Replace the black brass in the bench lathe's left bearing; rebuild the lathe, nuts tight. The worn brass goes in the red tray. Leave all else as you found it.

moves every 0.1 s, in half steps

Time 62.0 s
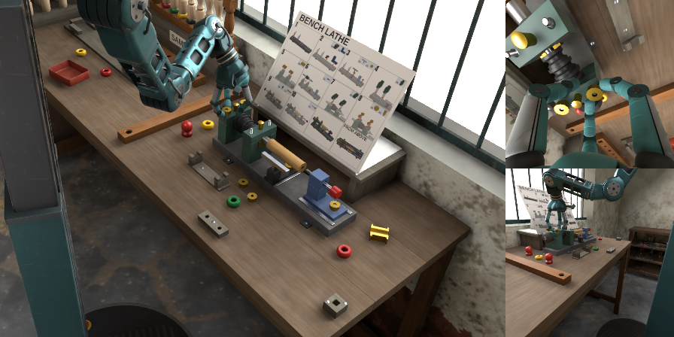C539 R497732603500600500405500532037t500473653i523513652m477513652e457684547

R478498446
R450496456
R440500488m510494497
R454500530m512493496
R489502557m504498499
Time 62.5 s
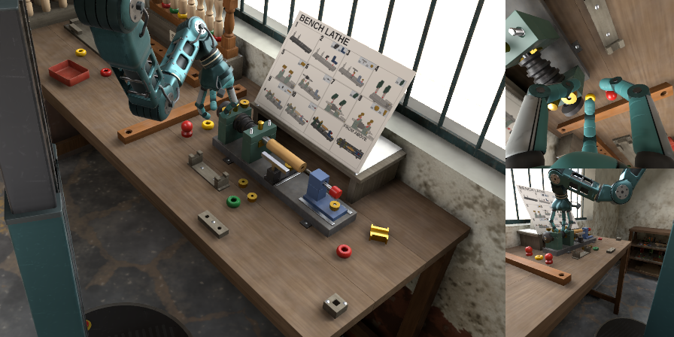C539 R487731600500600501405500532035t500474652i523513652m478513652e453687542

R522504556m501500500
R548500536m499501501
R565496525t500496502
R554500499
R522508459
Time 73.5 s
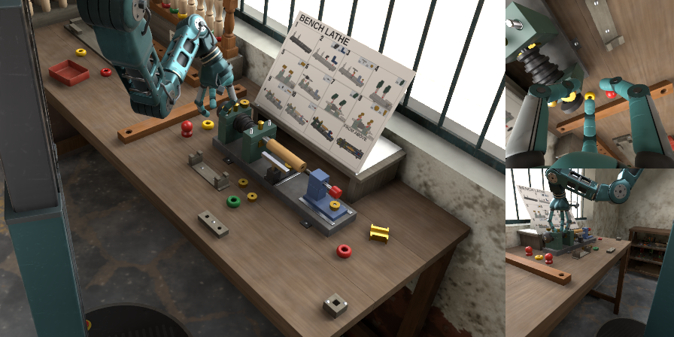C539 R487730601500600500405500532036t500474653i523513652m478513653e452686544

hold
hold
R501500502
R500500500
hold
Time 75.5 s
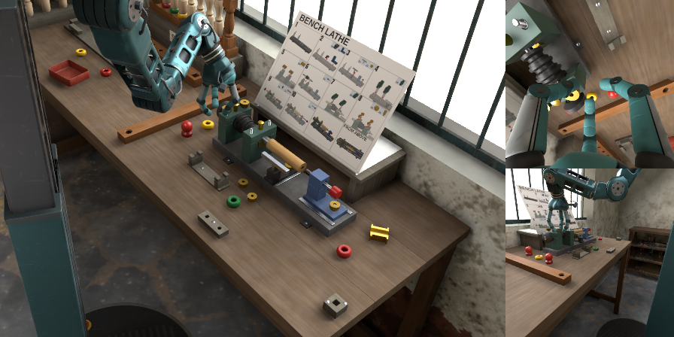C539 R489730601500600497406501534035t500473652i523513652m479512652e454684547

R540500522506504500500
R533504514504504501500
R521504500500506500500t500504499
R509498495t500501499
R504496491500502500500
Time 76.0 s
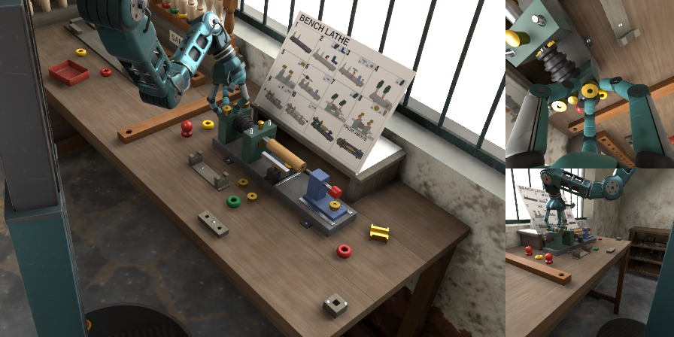C539 R495730604500600500407500538036t500474652i523513652m478513652e457683549

hold
hold
hold
hold
R499502502
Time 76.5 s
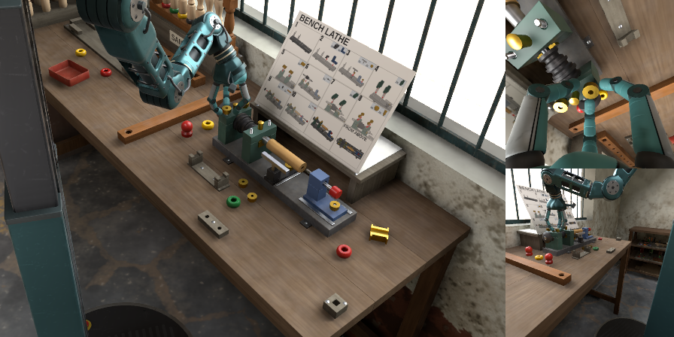C539 R496730604500600500408500538036t500474652i523513652m478513652e457683549

R499502502
hold
hold
Rt500502500i498499500m502499500
R500500500500496500500t500504500i496498500m504498500
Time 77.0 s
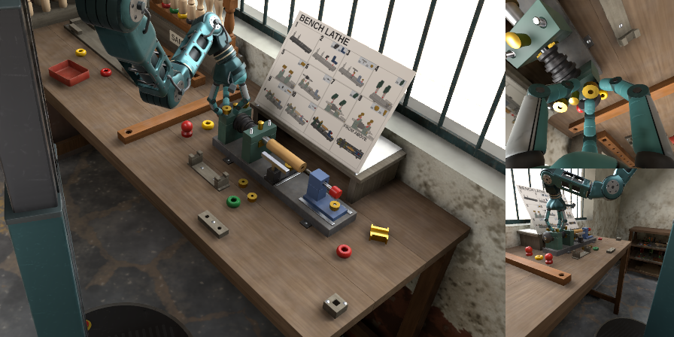C539 R496730604500600500408500538034t500475652i522513652m479512652e457682549

R500500500500492500500
R499500498500490500500t500504500i496498500m504497500
R499498498500492500500t500504500i496498500m504497500
R500498500500492500500t500504500i496498500m504497500
R501498502502492499500t500504500i499499500m505497500
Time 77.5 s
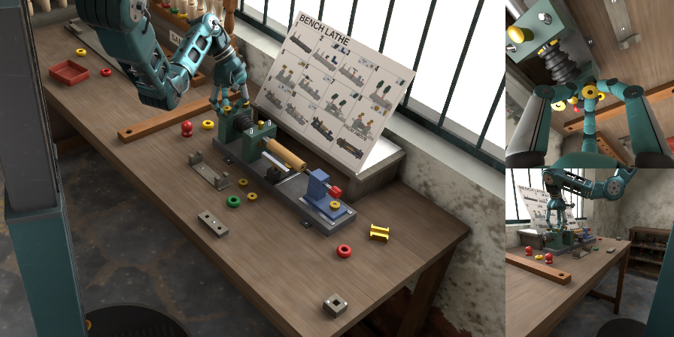C539 R495730604500600500405500530024t500480652i519511653m484509653e457683548

R501496502500494500500t500504498i494496497m506496497
R500492500t500514493i481489489m518490489
R502490499t500522487i471483480m528484479
R502490499t500517491i477486486m522487485
R500490500
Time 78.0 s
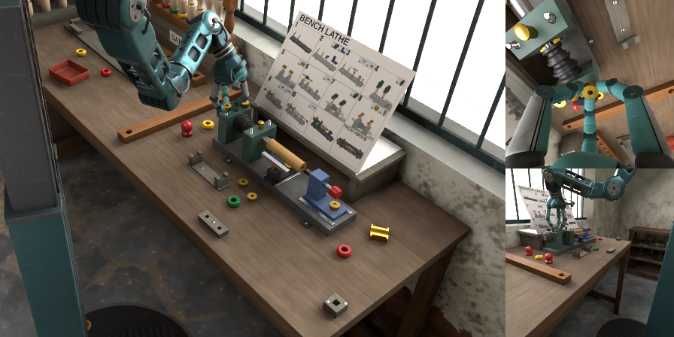C539 R496728604500600500404500528020t500482651i517510652m486508652e457683548

R500490500
R500494500
hold
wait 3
R499498498
R499498496
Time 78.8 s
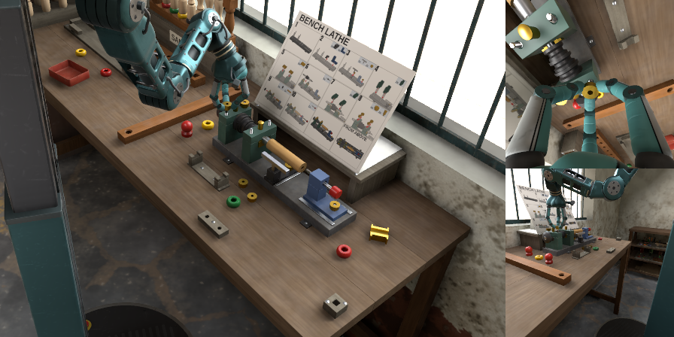C539 R496727604500600500404500529020t500482651i517510652m486508652e457683548

R499498496
hold
hold
hold
R496488495
R487480485
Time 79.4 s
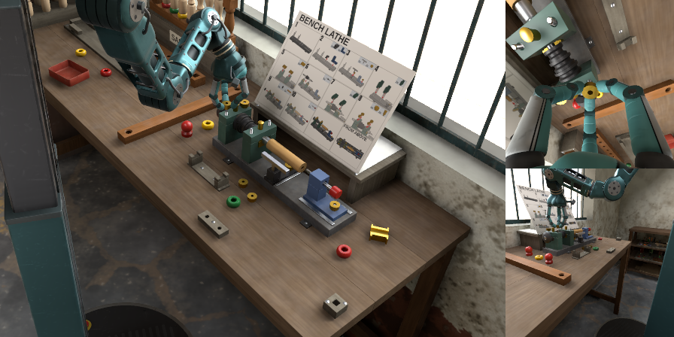C539 R495725603500600500404500529020t500482651i517510652m486508652e457684548

R468500461500502500500
R450530441500504500500
R441554438500506500500
R440570448500508500500i478486486m522488486
R446584472500510500500i478486486m522489486
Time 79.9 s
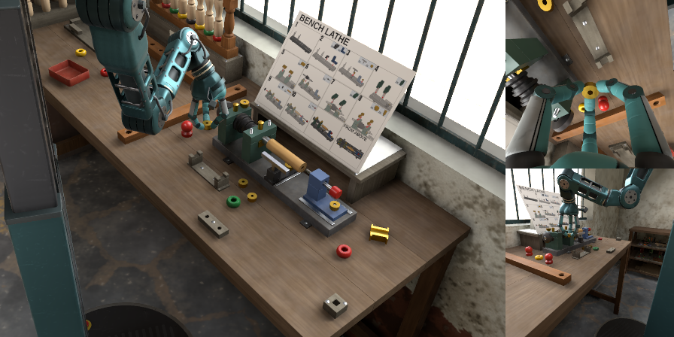C539 R481737589500600500406500534020t500482651i517510652m486508652e449691533

R455590496500512500500i478486486m522489486
R469586532500510500500t500517491i476485485m523488485
R486574560501508502500t500520489i473484482m526486482
R495560557501506502500t500522487i471482479m529485479
R499550540t500523487i470481478m530484478
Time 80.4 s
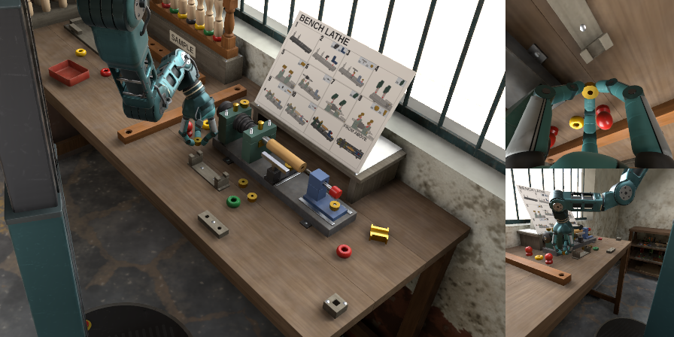C539 R475758599500600500409500541020t500482651i517510652m486508652e448688541

R501538518i470482478m530484478
R501528504i470482478m530484478
hold
R500504500t500518491i476485484m524487484
Rt500516492i478486486m522489486
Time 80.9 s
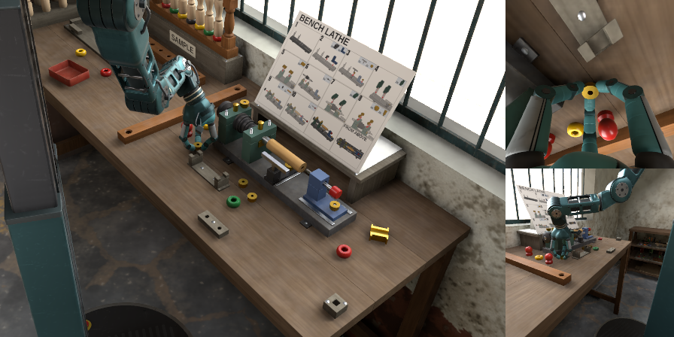C539 R476763601500600500409500541020t500482651i517510652m486508652e449686546

Rt500517491i477485485m523488485
Rt500514493i481488489m519490488
Rt500505498i493496497m507496497
Rt500499500i501500500m499500500
Rt500499500
Rt500499500i501501500m499501500
Rt500498500i501501500m498501500
Rt500496500i503502500m497502500
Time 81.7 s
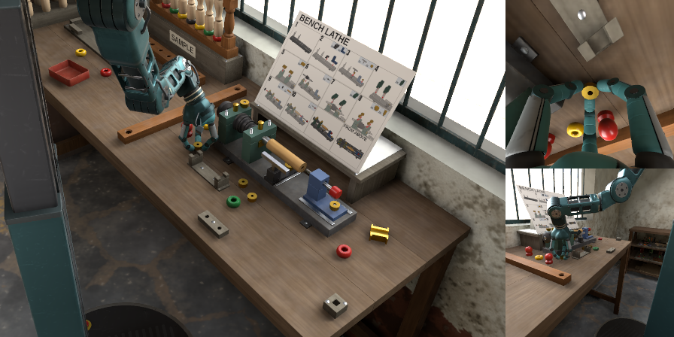C539 R476763601500600500409500541025t500479652i520511652m483510652e449686546

Rm497502500
Rm495503500
Rt500499500
R500496500t500499500
R500480500
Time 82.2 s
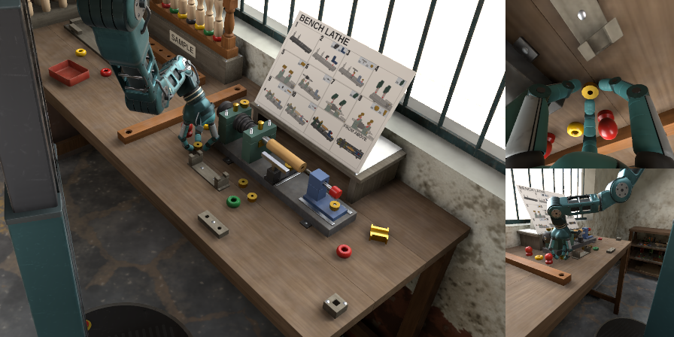C539 R476762601500600500409500541034t500475652i522513652m478513652e449686546

R501460498t500499500
R504446484500488500500i501500500
R508442469500476500500t500499500
R511444457500468500500t500499500
R513446459498464501500t500499501
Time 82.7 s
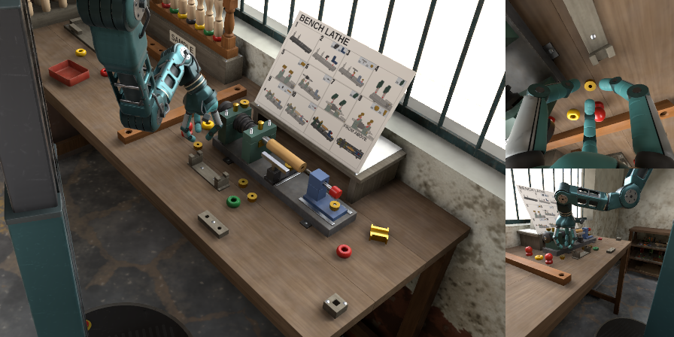C539 R477748594500600501403500524036t500474652i523513652m478513652e448691535

R519450472498462501500
R524452491500462500500
R529454506500462500500
R531454514499462498500
R534454517499462498500
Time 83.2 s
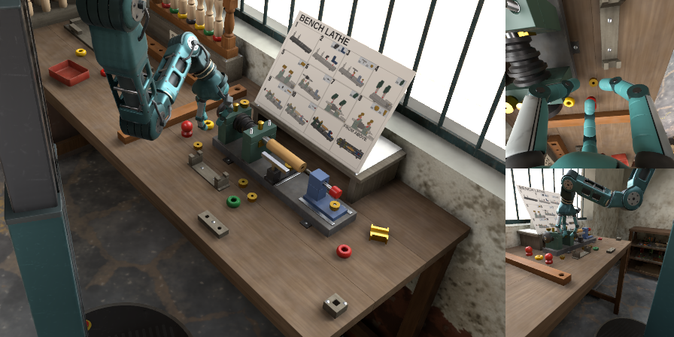C539 R484735594500600500401500488036t500473653i523513652m478513652e449692530

R536454517500462500500
R535454519500462500500
R538458523500462500500
R545470535500462500500
R554482551500462500500
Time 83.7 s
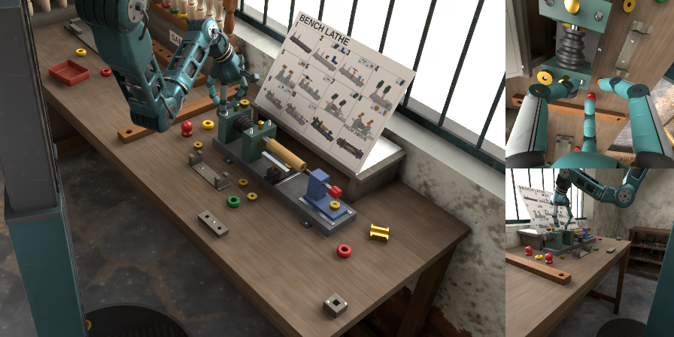C539 R496724601500600500411500454036t500473653i523513652m478513652e454690535

R559494562500464500500
R559500562500468500500
R545502548502476499500
R528502532502484499500
R513502515502492499500
